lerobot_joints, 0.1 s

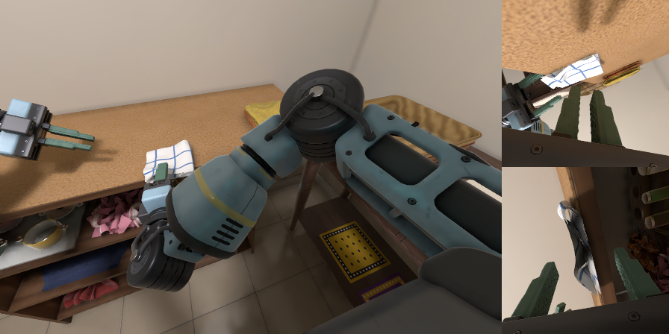R joints 133 -6 -120 104 19 -99 -145, 565 66 859, 99 0 -17, -17 0 -99, 65. L joints 124 33 -87 40 -32 87 -124, 679 224 927, -3 -87 -50, 78 -34 53, 13. Torso joints 288. Base. Head -19 45. Camera 227 -26 1191, 67 -23 -70, -32 -95 0
{"right_j1.pos": 133.3, "right_j2.pos": -6.1, "right_j3.pos": -120.3, "right_j4.pos": 104.2, "right_j5.pos": 19.4, "right_j6.pos": -99.3, "right_j7.pos": -144.5, "right_grip.pos": 59, "left_j1.pos": 124.2, "left_j2.pos": 33.4, "left_j3.pos": -87.0, "left_j4.pos": 40.2, "left_j5.pos": -32.2, "left_j6.pos": 86.9, "left_j7.pos": -124.4, "left_grip.pos": 12, "t1.pos": 287.9, "forward.pos": 0.0, "left.pos": 0.0, "turn_left.pos": 0.0, "pan.pos": -18.8, "tilt.pos": 44.7}

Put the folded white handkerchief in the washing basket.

{"right_j1.pos": 133.3, "right_j2.pos": -5.8, "right_j3.pos": -120.5, "right_j4.pos": 102.4, "right_j5.pos": 19.0, "right_j6.pos": -97.1, "right_j7.pos": -145.0, "right_grip.pos": 59, "left_j1.pos": 124.2, "left_j2.pos": 33.5, "left_j3.pos": -87.0, "left_j4.pos": 40.3, "left_j5.pos": -32.2, "left_j6.pos": 86.9, "left_j7.pos": -124.3, "left_grip.pos": 12, "t1.pos": 287.9, "forward.pos": 0.1, "left.pos": 0.2, "turn_left.pos": 0.0, "pan.pos": -18.7, "tilt.pos": 44.7}
